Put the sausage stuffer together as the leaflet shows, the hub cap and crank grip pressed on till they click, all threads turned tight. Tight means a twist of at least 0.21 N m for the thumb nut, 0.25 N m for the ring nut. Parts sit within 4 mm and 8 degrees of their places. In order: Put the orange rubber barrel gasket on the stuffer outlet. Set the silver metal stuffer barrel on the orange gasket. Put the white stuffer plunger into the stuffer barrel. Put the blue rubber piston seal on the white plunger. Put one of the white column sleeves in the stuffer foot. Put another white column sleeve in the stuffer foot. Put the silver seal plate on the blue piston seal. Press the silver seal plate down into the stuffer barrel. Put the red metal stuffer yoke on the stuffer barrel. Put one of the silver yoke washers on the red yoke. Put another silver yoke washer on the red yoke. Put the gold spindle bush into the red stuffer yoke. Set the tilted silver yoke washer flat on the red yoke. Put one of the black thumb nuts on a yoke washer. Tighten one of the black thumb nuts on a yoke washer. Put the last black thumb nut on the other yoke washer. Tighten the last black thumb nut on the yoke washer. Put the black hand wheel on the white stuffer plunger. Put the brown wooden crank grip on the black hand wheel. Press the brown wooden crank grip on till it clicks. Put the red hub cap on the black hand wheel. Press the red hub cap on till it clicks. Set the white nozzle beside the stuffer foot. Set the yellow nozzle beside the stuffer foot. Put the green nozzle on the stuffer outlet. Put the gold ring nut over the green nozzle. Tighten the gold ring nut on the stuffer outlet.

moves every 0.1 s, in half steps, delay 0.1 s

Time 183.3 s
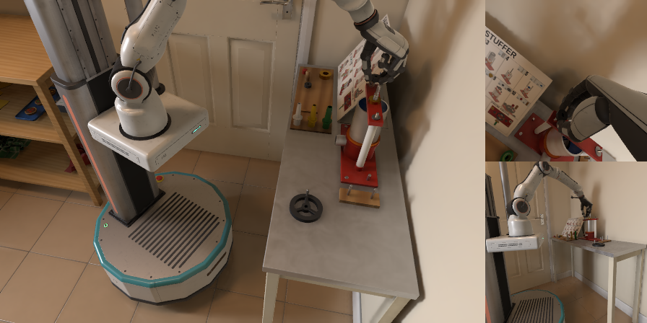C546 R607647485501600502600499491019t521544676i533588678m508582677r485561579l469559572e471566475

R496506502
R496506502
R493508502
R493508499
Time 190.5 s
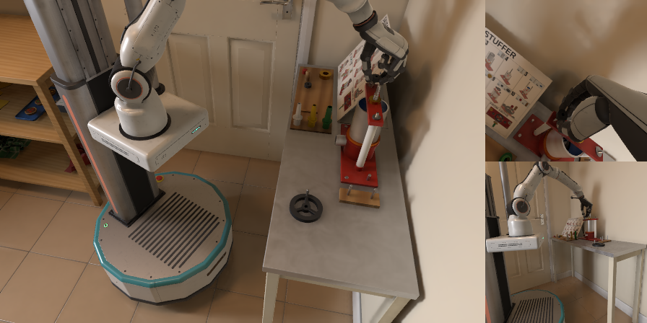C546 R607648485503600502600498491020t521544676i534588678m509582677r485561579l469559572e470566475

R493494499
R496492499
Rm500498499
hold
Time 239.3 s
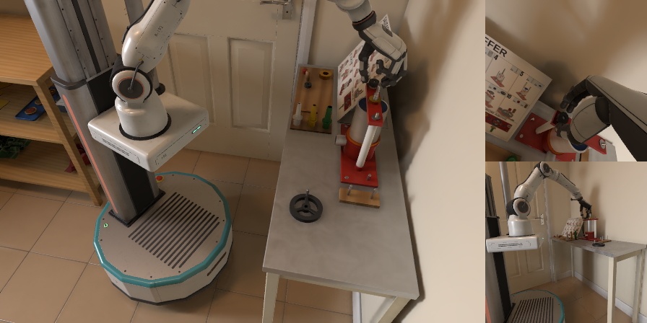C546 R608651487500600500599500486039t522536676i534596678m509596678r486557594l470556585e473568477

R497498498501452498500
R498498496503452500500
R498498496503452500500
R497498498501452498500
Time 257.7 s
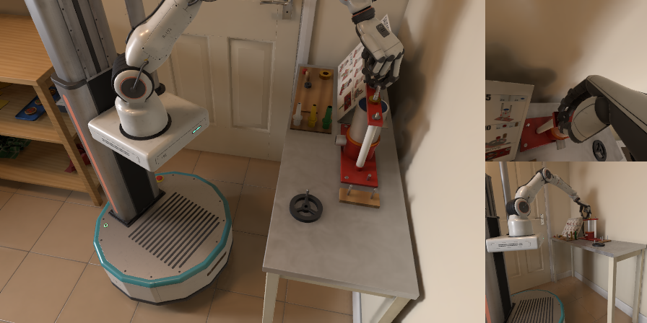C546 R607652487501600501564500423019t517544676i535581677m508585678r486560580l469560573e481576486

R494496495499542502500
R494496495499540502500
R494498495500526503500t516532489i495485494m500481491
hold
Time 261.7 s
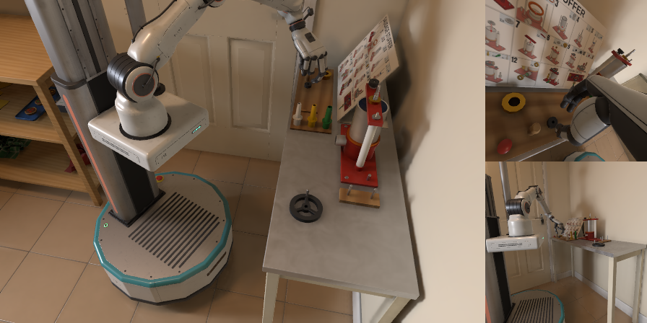C546 R572698568500600500564500423042t521535676i534598678m509598678r486557594l470555585e476595525

hold
hold
hold
hold
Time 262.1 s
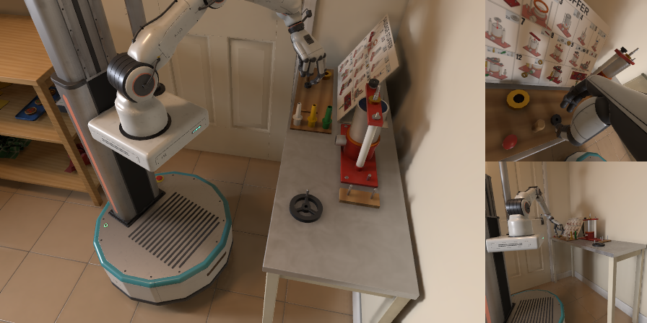C546 R572698568500600501564500423042t521535676i534598678m509598678r486557594l470555585e476595525

hold
R500498497
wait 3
R498514499
R498532499
R498540499
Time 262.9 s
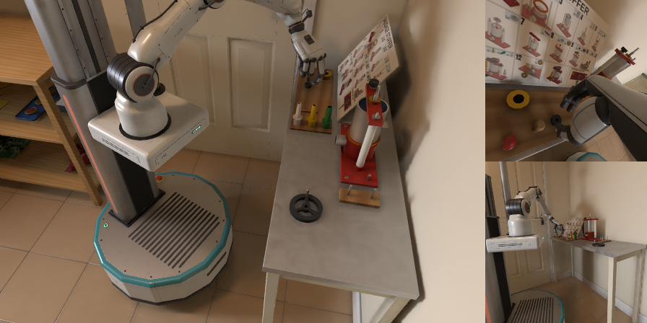C546 R572701568500600501564500423042t521535676i534598678m509598678r486557594l470555585e477596526

R498534499
R498520499
hold
hold
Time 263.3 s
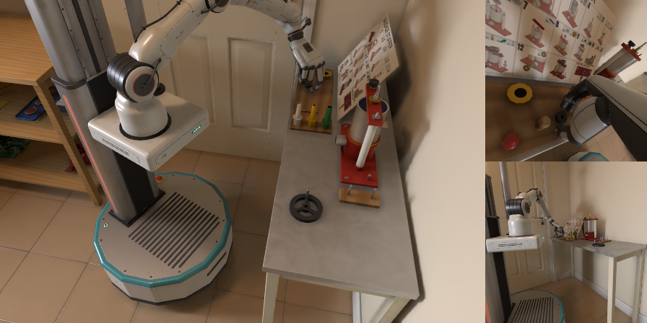C546 R573707568500600500564500423042t521535676i534598678m509598678r486557594l470555585e478599526

Rt500502500i500498500m500498500
Rt500504500i500496500m500495500
Ri500495500
Rt500503500i500495500m500495500
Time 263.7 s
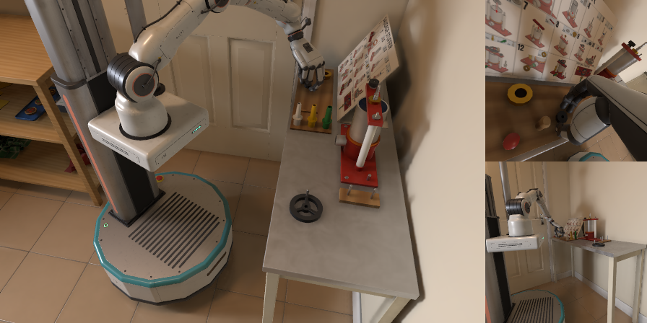C546 R573707568500600501564500423035t522538676i534594678m509594678r486557594l470555585e478599526

Rt500503500i500495500m500495500
Ri500495500m500495500
Rt500503500i500495500m500495500
Rt500503500i500495500m500495500
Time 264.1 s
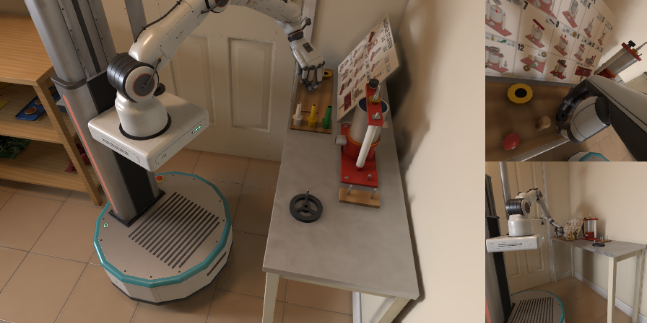C546 R573707568500600501564500423026t522540676i534588678m509588678r486557594l470555585e478599526

Rt500499500i500501500m500495500
Rm500495500
Rt500505499i499496499m500499499l500500499
Rt501513497i499492498m500497497r500501496l500500497
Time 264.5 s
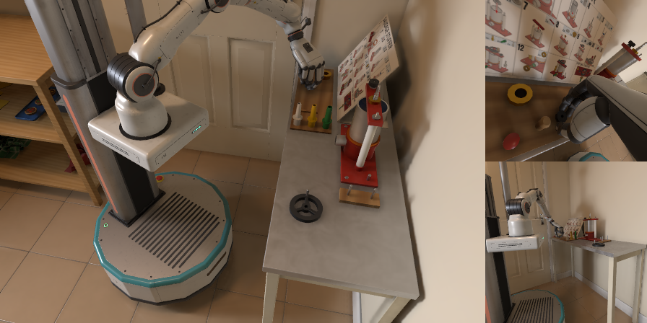C546 R573707568500600501564500423024t522540676i534588678m509583678r486557594l470555585e478599526

Rt501517496i499490498m500495497r500500496l501500496
Rr500500496l501501496
Ri498490497r500500496l501501496
Rm499494498r500500496l501501496
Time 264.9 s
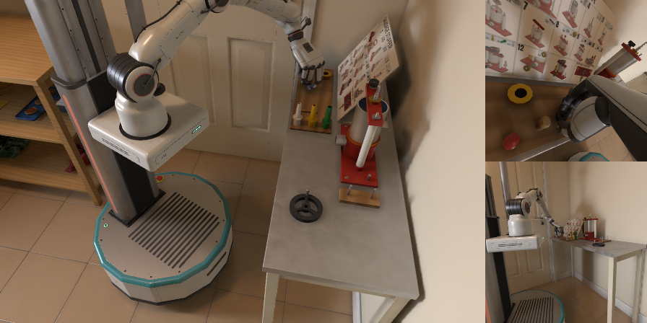C546 R573707568500600501564500423021t521543676i534586679m509582677r486557588l470556579e478598526

R498496499t502516496i498490497r500501496l500501497
R498486499r499501496l500501497
R498474499t503517496i499490497r499501496l500501497
R498468499i498489497r500501496l500501497
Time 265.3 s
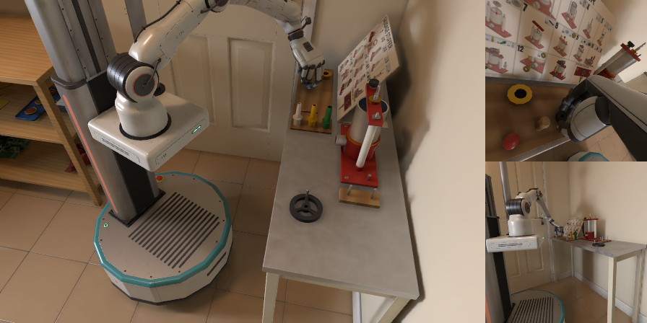C546 R573704568500600501564500423020t521543676i534586679m508582677r486558583l470558575e477597526

R498470499i498489496l500501497
R498484499i498488496r500502498l500501498
R498494499
hold
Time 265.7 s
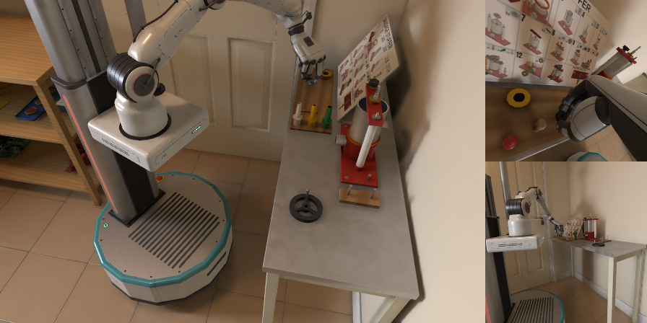C546 R572701568500600501564500423020t521543676i534586678m508582677r486560580l469559572e477596525

Rt502517495r499502499
R499494494
R504476475
R507454452
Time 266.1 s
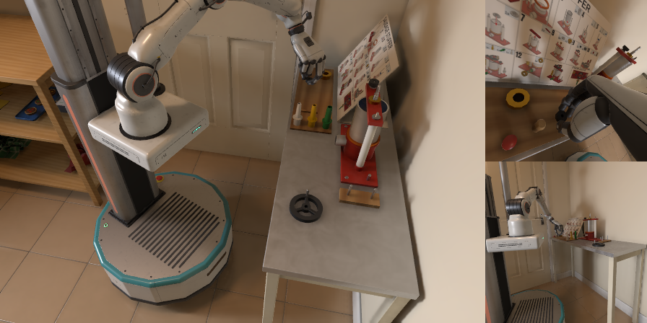C546 R573700568500600500564500423020t521543676i534586678m508582677r486561579l469559572e477595525

R509436431500496500500
R509430418500494500500
R508430412501496498500
R504436411501496498500
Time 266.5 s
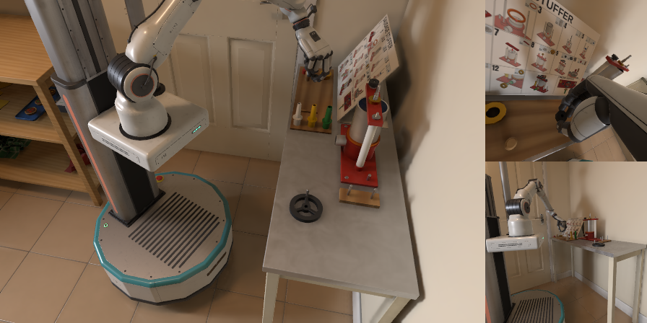C546 R575685550501600501567500425020t521543676i534586678m508582677r486561579l469559572e473580513

R502436407498496499500
R500436406498496499500
R499440408500494500500
R497442406500494500500
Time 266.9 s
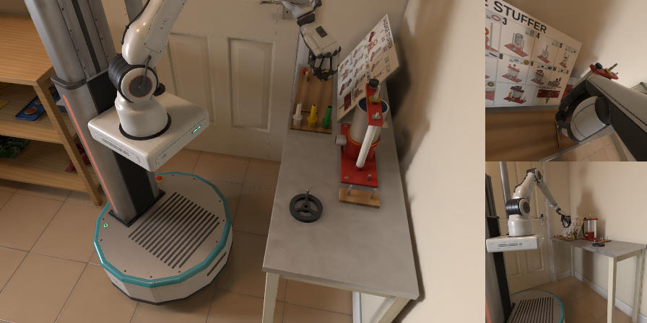C546 R576672530502600502570500428020t521543676i534586678m508582677r486561579l469559572e465568500

R497444404498496499500
R497446404498498499500
R498448402498498499500
R501448402498496499500t504517495i497487496m500496498
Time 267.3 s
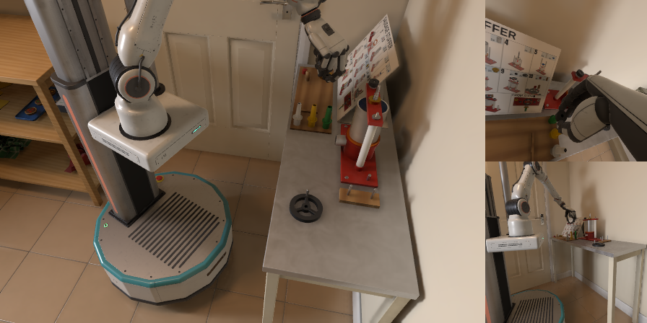C546 R576660509503600502572500430020t521543676i534586678m508582677r486561579l469559572e457560488

R504452401
R508454399500498500500
R512456400
R516456398
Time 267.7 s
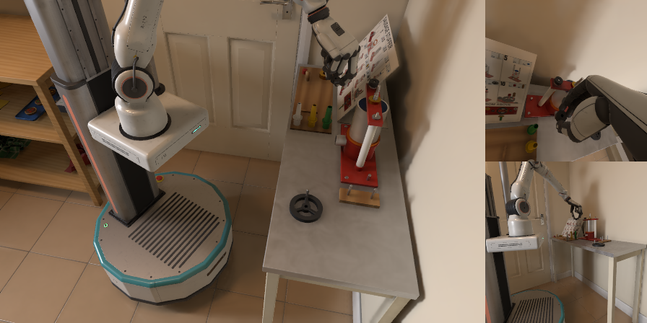C546 R578650487502600503573500432020t522543676i533587679m508582677r486561579l469559572e452557480

R524460402
R532464401
R538470403
R544476405
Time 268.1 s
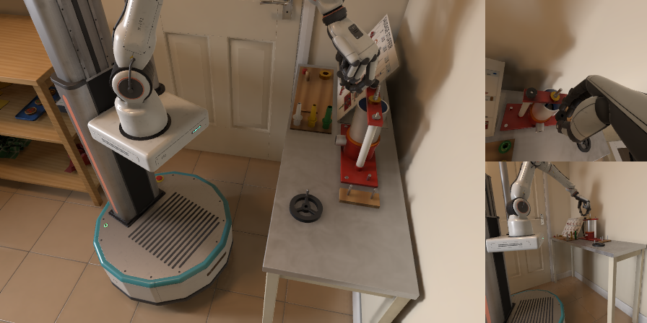C546 R585643465502600503573501432020t522543676i533587679m508582677r486561579l469559572e455557475

R551484406
R551498413
R540518433
R525532461t502517495i498486495m500497499
